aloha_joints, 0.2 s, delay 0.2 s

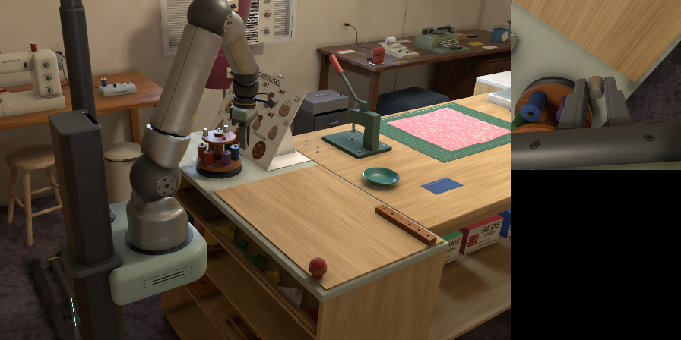R joints -5 21 32 113 -14 50 95, 421 241 155, 0 0 -100, -76 -65 0, 17. Torso joints 565. Base. Camera -342 -1039 786, 48 76 -44, 85 -52 3
[-0.093, 0.361, 0.563, 1.968, -0.248, 0.880, 1.652, 0.15, 0.565, 0.000, 0.000, 0.000]

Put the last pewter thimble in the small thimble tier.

[-0.284, 0.446, 0.560, 1.784, -0.275, 0.989, 1.818, 0.00, 0.565, 0.000, 0.000, 0.000]
